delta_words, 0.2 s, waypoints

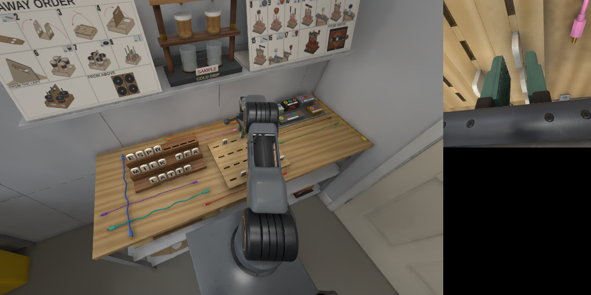R 123 724 691, 0 100 0, -40 0 92, 21. Base. Camera 804, 0 79 62, 100 0 0

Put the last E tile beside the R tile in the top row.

R down 11 B500500500
